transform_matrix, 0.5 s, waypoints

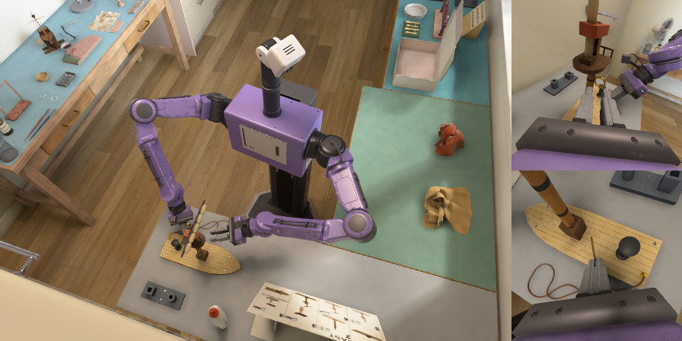R 507 -180 61, 39 41 -82, 72 -69 0, 2. L 492 -28 193, 55 -80 -26, -83 -56 0, 17. Base. Camera 768 409 1380, -43 -31 -85, -49 87 -7
right matrix: 0.571 0.720 0.395 0.507 0.591 -0.694 0.411 -0.180 0.570 -0.001 -0.822 0.061; gripper: 0.002
left matrix: 0.145 -0.826 0.545 0.492 -0.216 -0.564 -0.797 -0.028 0.966 -0.002 -0.260 0.193; gripper: 0.017
base: 0.000 0.000 0.000

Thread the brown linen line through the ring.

right matrix: 0.570 0.719 0.397 0.577 0.589 -0.695 0.413 -0.141 0.573 -0.002 -0.820 0.061; gripper: 0.000
left matrix: 0.147 -0.825 0.545 0.492 -0.217 -0.564 -0.797 -0.028 0.965 -0.001 -0.262 0.193
base: 0.000 0.000 -0.001
